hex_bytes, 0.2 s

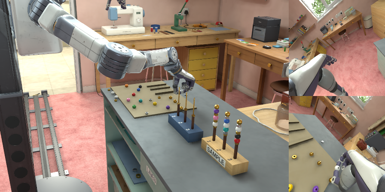R 169 521 1323, 1 100 0, 82 -1 58, 4, tips 18 33 106, 18 59 108, 6 45 64, -10 41 58, -22 41 52. L -163 207 1894, 0 100 0, -79 0 -61, 96, tips 15 12 123, 21 -106 124, 4 -106 125, -13 -107 122, -28 -104 102. Base. Camera 591, 0 37 93, 100 0 0

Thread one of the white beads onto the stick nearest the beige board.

6B06AE67D80E80C7DEFDD800800800800800800800800800800800800800800800800800800800800800000800800800800800800800800800800800800800800800800800800
